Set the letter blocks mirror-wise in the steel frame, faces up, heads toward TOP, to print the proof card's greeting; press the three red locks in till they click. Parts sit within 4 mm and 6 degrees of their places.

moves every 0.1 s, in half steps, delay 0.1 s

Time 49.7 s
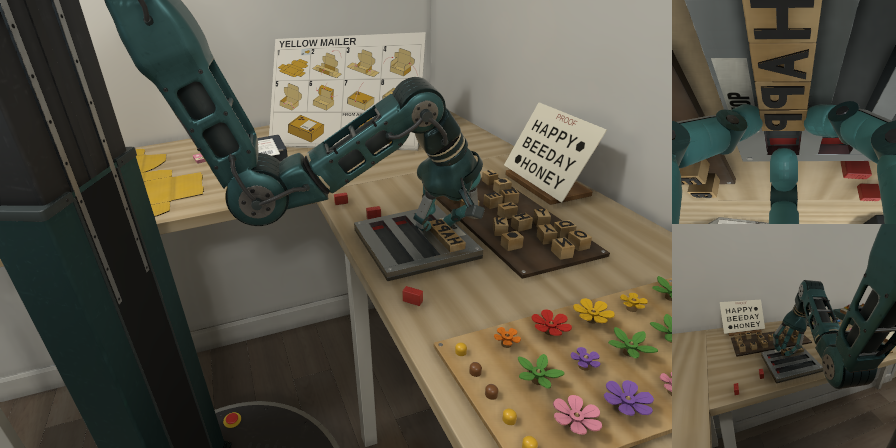C529 R535604438489591539405479523027t500475653i521512653m485509650e464573415

Rt500498499i502501499m498501500
Rt500498499i502501499m497502500
Rt500498500i503502500m497502500
Rt500498500
hold
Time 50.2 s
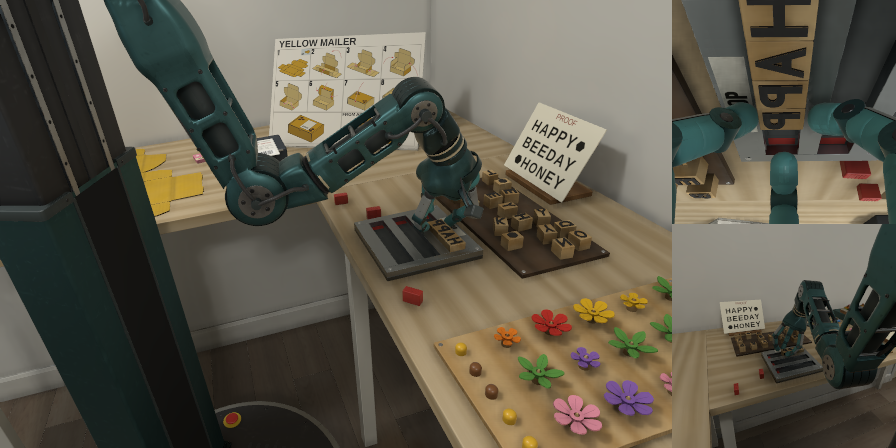C529 R535604439489591539405479523035t500472652i524514653m481511650e463573415

R500498500m499501500
R500492500
R500486500500502500500t500501500m497502501
R502478500500516500500m496502502
R506472499500532500500
R524474493500548500500
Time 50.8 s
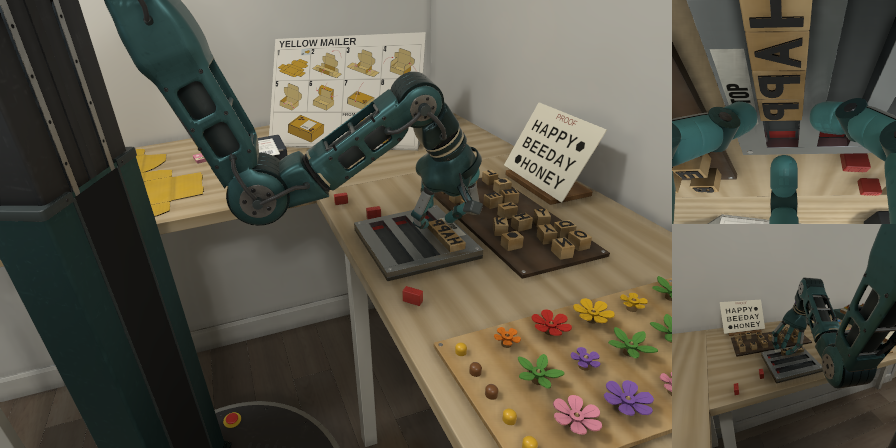C529 R535601439492591540407479529037t500472652i524514653m478513651e464573415

R546484488500558500500m499501501
R561494483500566500500
R570498481500572500500
R575500478500576500500
R575500478498578500500
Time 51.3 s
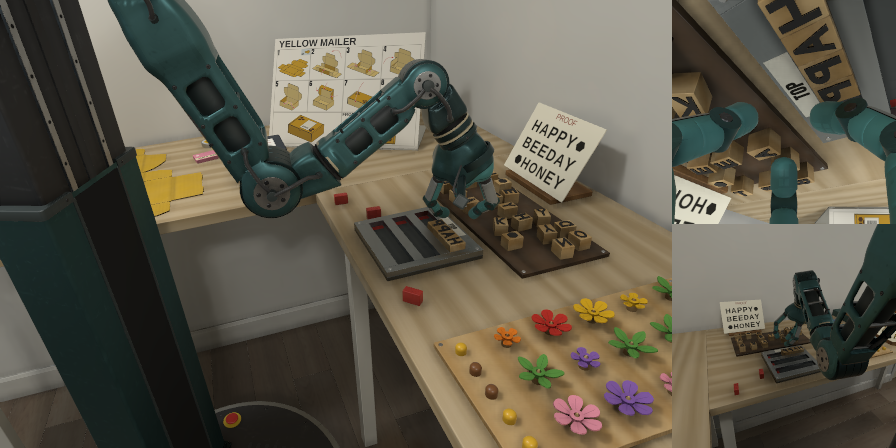C529 R549598435514591538436479574039t500472652i524514653m476514653e472569418

R573500477498580500500
R573500477498582500500
R573500477500580498500
R570498479500576498500
R562498481500570500500
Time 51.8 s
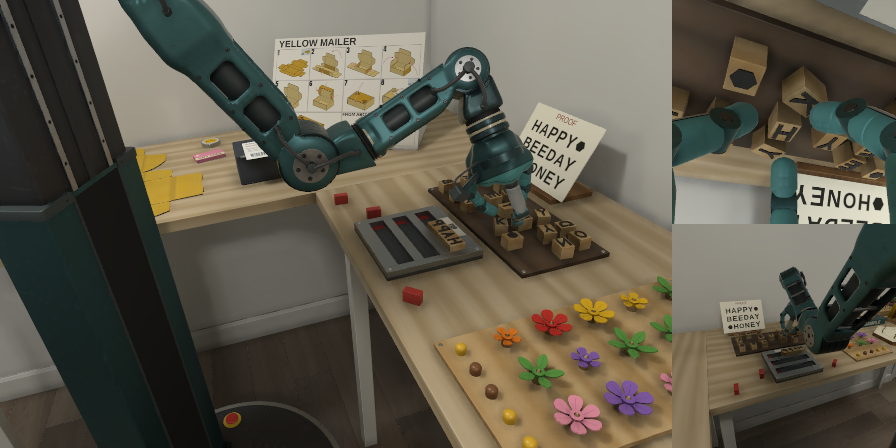C529 R568598428536591520500479598039t500472652i524514653m476514653e488560422

R553498483498564500500
R540500486498554500500
R527500490500542500500
R513500495500526500500
hold
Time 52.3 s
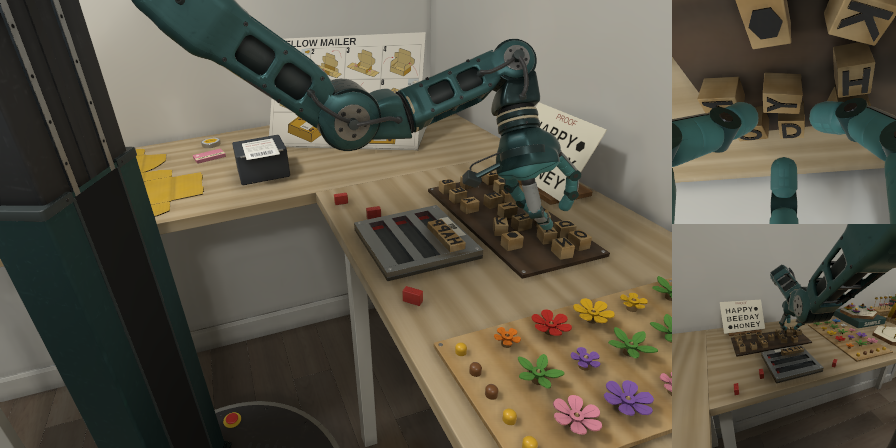C529 R580598424540592500545480587039t500472652i524514653m476514653e500548426

hold
hold
R506512501500498500500
R512522501500496500500
R514526501
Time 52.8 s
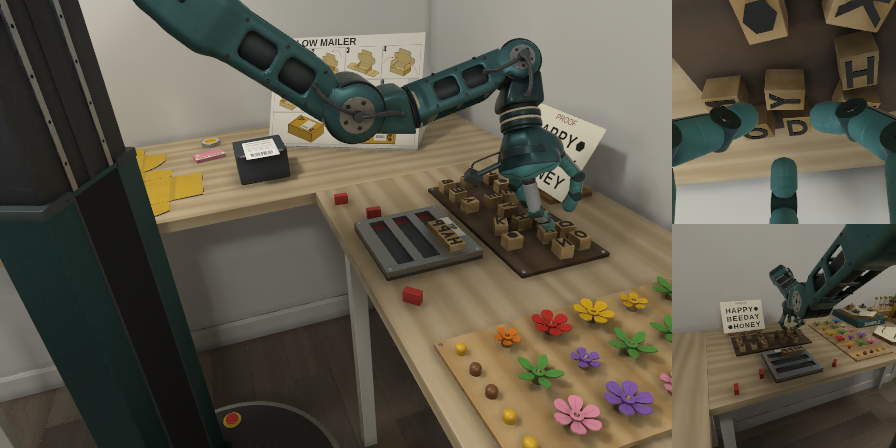C529 R580599424540591499546480586039t500472652i524514653m476514653e501547426

R510522500
R504516501
R500512500t500502500i497498500m503498500
Rt500504500i496497500m504498500
R500504500
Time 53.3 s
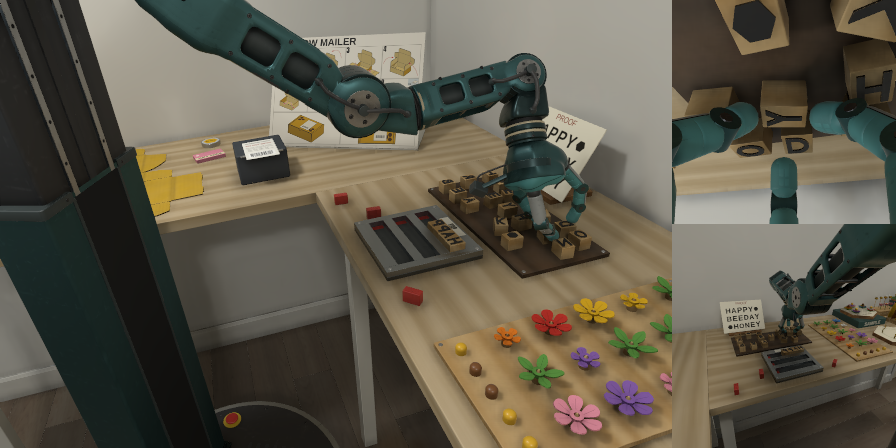C529 R582604424540591500545480587036t500473652i523513653m477513653e502546426

Ri497498499m504498499
Rt500503499i495497498m505497498
Rt500504499i494497498m506497498
hold
Ri496498499m501499500
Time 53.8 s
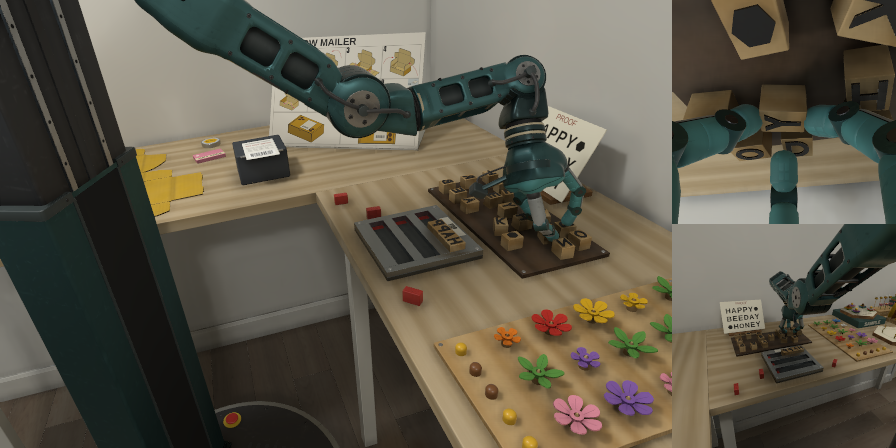C529 R582604424540591500545480587027t500476652i520511652m484509651e502546426

hold
hold
R500492500
R500482500500498500500
R500470502500484498500t500503499
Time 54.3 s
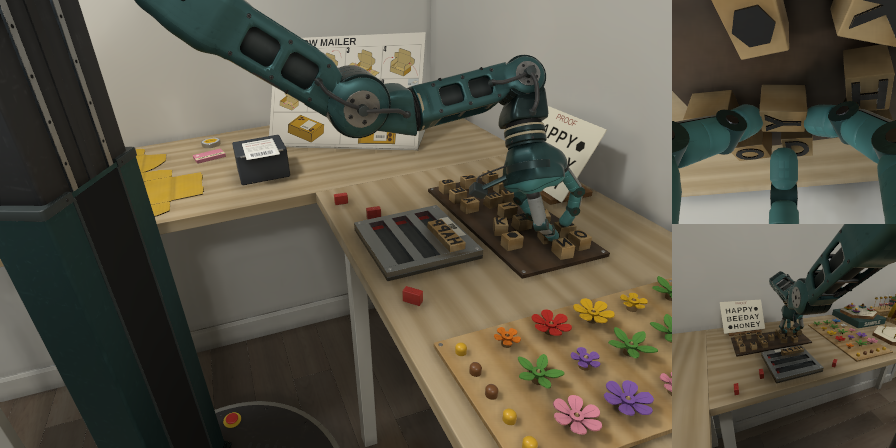C529 R582603424540592500545480587027t500476652i520512653m485509651e502546426

R493464505498468498500i497498498m499501500
R471470512497452495500t500502499i497498499
R448480521497444495500
R428492529497434495500t500503499i496497499m501500500
R423496532497428495500i496497498
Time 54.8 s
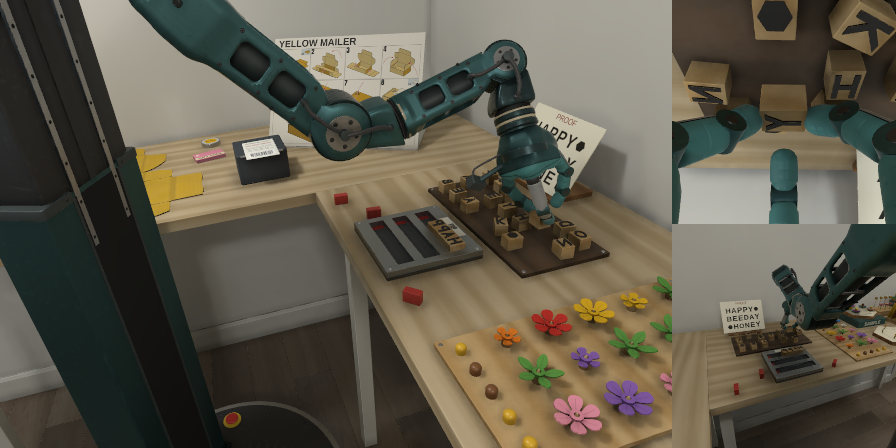C529 R575596428541590513511481597028t500476652i520512653m484509651e489559423

R419500533495424495500
R421500534495422495500t500504499i496497498
R419500533495420495500
R419500531497420493500
R420500529497422493500
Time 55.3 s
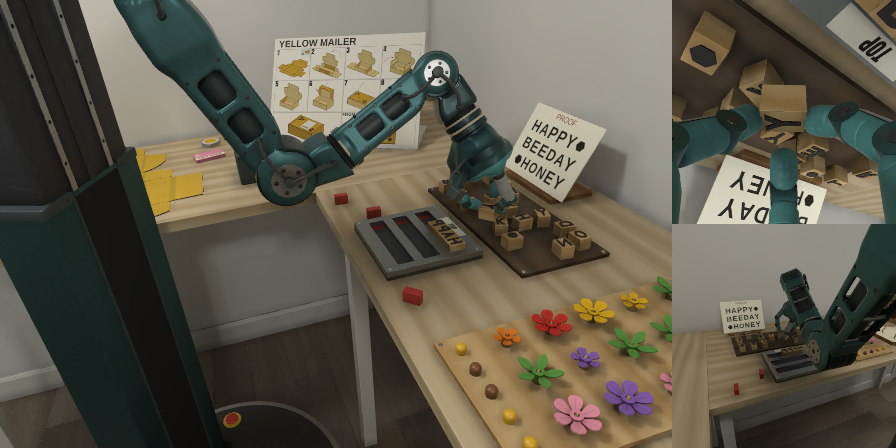C529 R554596437528590534446486583027t500476653i520511652m485509651e468571419

R422502528497424495500
R431502524497430497500t500503499i497498499
R444504520497436497500m499501500
R458506515498446498500t500502499i498498499
R471508512498456498500i498498499
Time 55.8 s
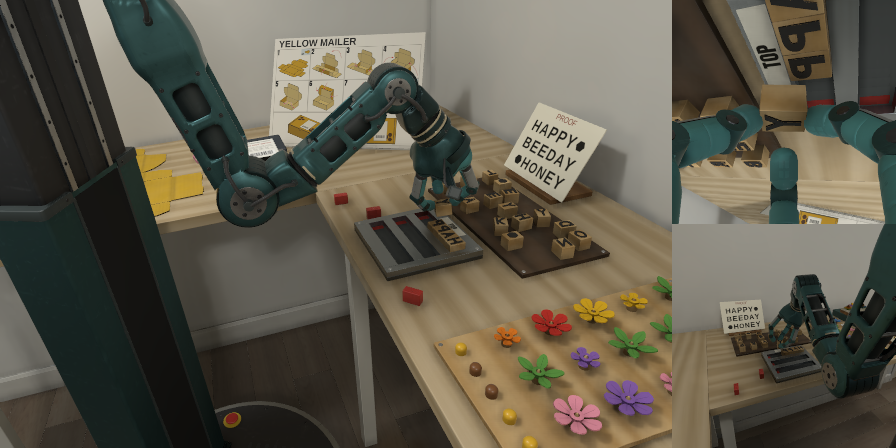C529 R536597444507590542407491536027t500476653i520512653m484509651e458574416

R485504505498476498500i497498499
R494502501t500504499i496497499m501500500
R498500500502498500500
Ri496497498
Ri496497498
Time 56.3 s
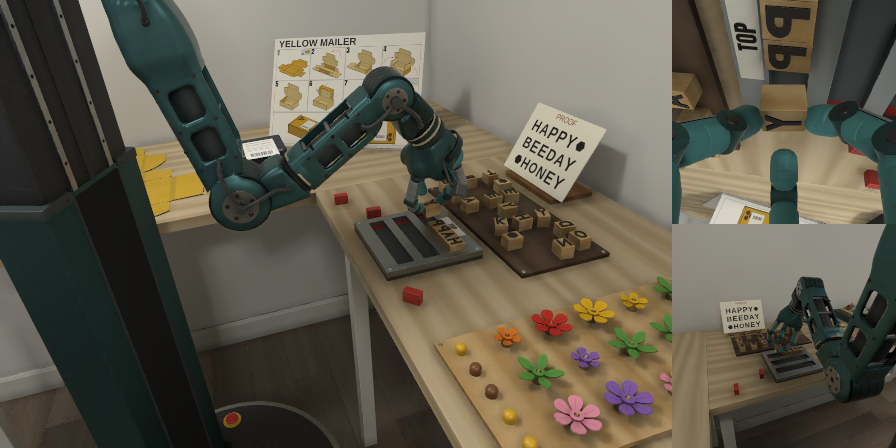C529 R533597445502590543403492521027t500476653i520512653m484509651e457574415

R500502500t500502499i497497498
R502512498i498498499m499501500
R503522497498502500500i498498499
R501522496i497498499
R498516498t500504499i496497499m501500500
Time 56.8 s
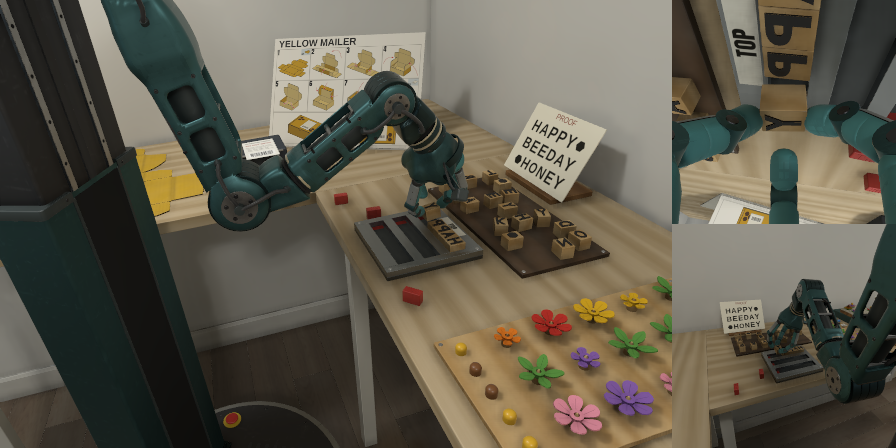C529 R533600444502591542403492522028t500476652i520512653m484509651e455575415

R498508500
R496504499i496497498
R498504500499500504500i496497498
R502506498498500510500
R507510497496500518500t500502499i498498499m499500500
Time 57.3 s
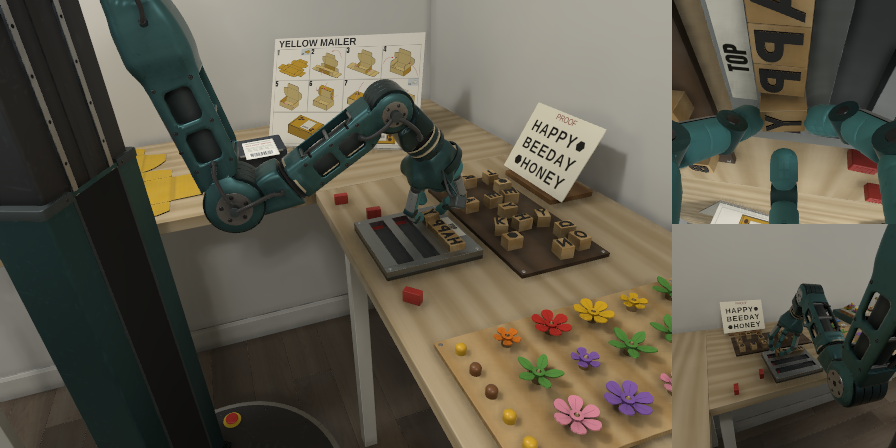C529 R533602444501591542403491522027t500476653i520512653m484509651e456575415

R509510496495500523500i498499499
R507506497496500518500t500501500i499499500
R502502500t500500501i501500500
R498500502t500499500i501501500m499501500
Rt500498500i502501500m498501500
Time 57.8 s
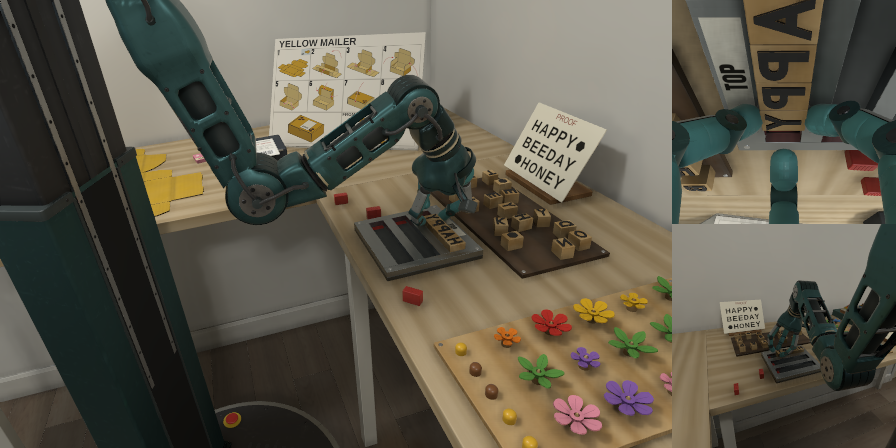C529 R534604444489591540405479522029t500475653i521512653m484509651e463573416

R498500502t500498499i502501500m497501500
Rt500497499i503502500m497502500
Rt500497499
Rt500498500
R500498500t500500501m497502501
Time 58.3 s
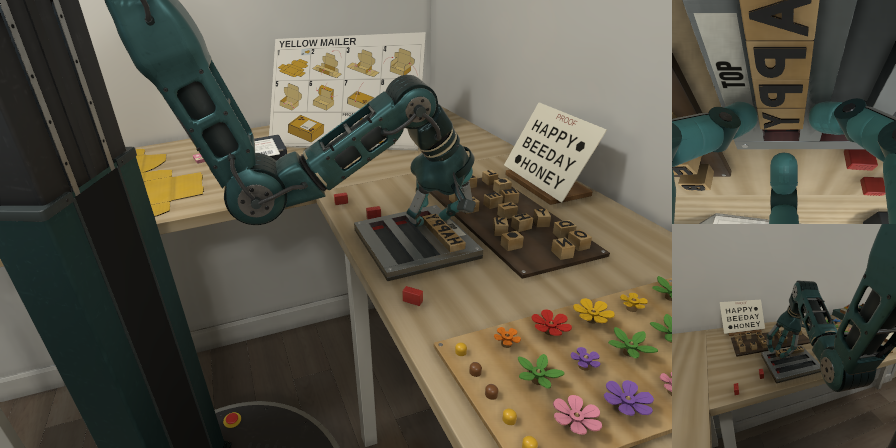C529 R533604444489591540405479522037t500471652i524514653m480511651e462573416

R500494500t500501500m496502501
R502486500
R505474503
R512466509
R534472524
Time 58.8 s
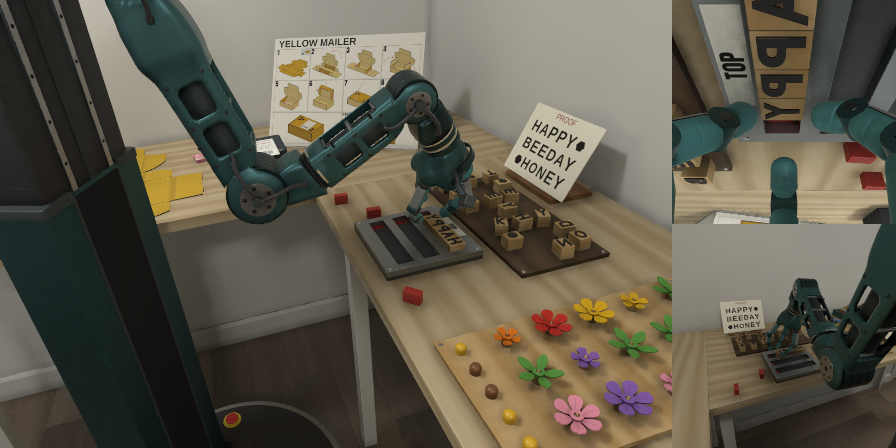C529 R534600444490591540405479522039t500472652i525514653m477513652e465572417

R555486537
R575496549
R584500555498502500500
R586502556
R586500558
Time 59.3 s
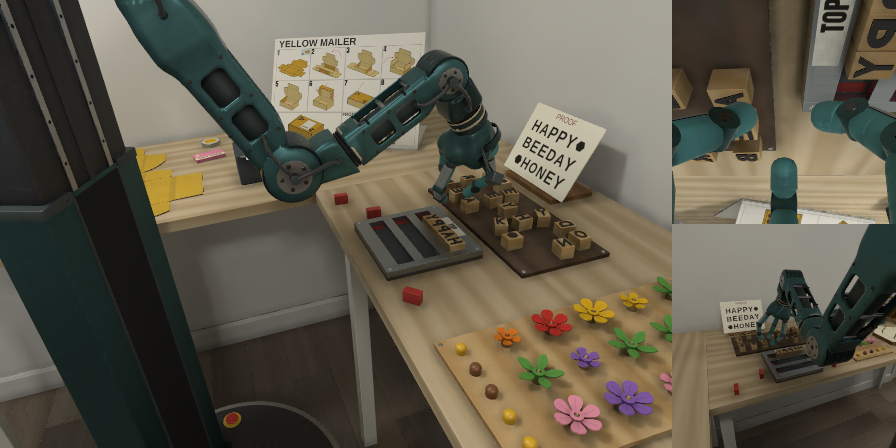C529 R550598455489591539405479523039t500472652i525514653m477513652e482564423

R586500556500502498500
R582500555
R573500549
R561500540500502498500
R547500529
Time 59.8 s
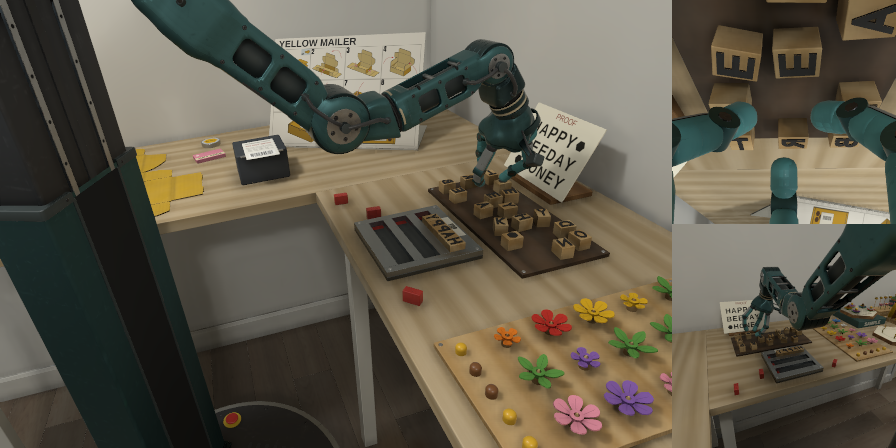C529 R571598469489591539405479523039t500472652i525514653m477513652e499548432

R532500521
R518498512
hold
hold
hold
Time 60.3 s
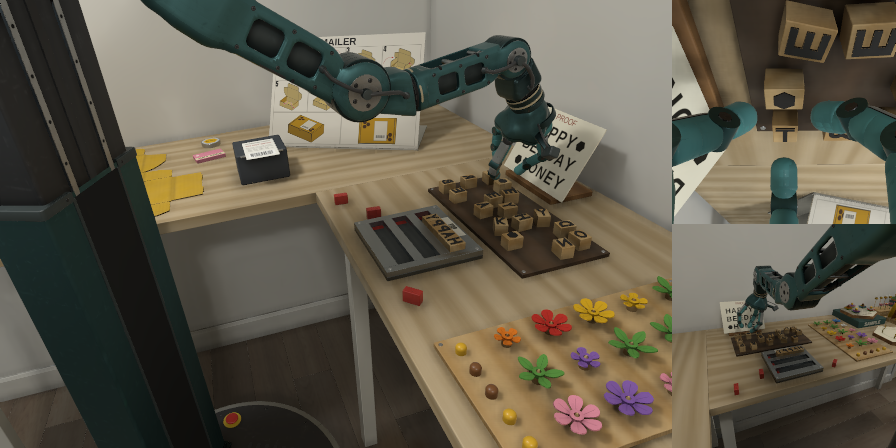C529 R577598473490591539405480524039t500472652i525514653m477513652e503543434

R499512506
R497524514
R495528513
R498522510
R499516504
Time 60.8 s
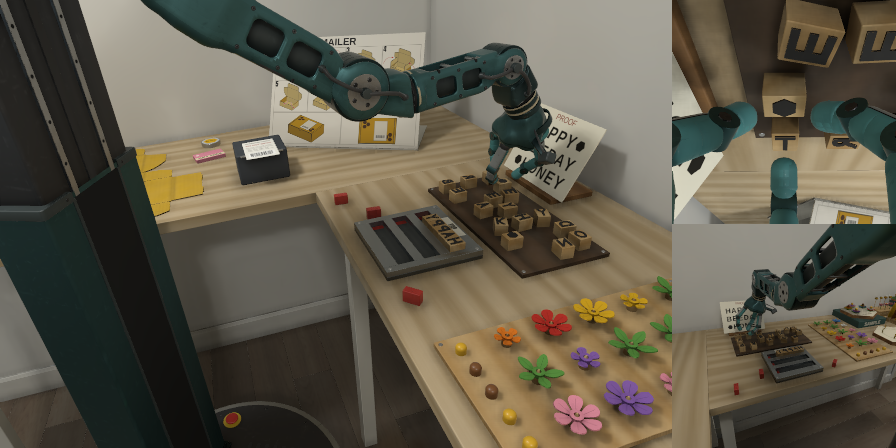C529 R576602475490591539405480524039t500472652i525514653m477513652e502543435

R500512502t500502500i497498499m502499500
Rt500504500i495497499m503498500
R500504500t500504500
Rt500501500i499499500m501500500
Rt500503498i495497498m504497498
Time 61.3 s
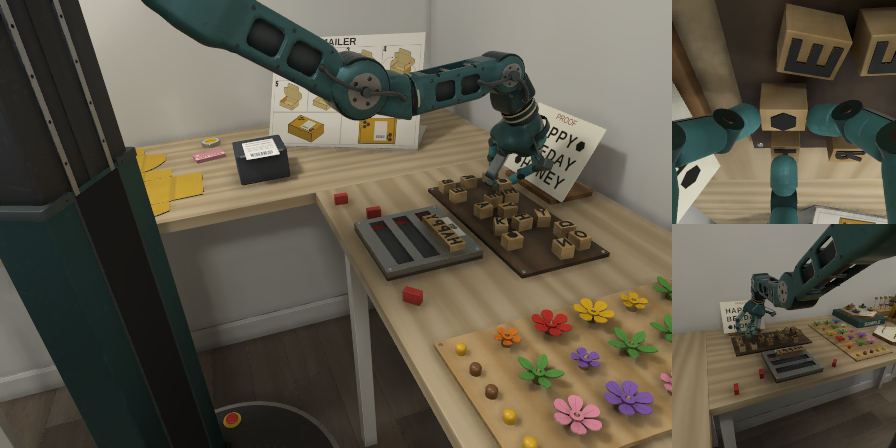C529 R576604475490591539405480524032t500475652i521512652m479512652e503542435

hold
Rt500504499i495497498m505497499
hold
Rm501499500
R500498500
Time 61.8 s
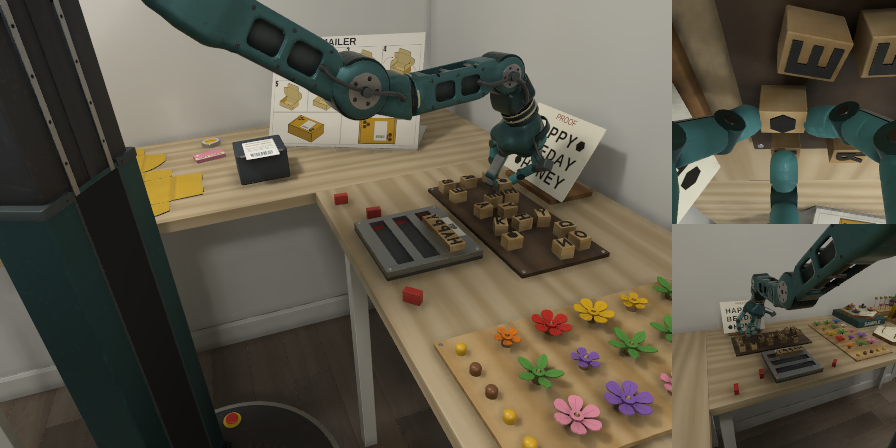C529 R576604475490591539405480524027t500476652i520511652m484509651e503542435

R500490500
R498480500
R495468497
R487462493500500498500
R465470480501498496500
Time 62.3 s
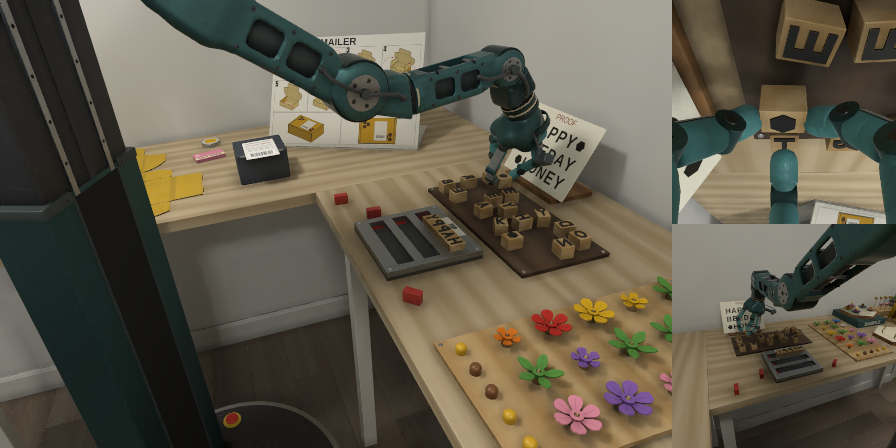C529 R575600475491592539405480524027t500476652i520511652m484509650e501545434

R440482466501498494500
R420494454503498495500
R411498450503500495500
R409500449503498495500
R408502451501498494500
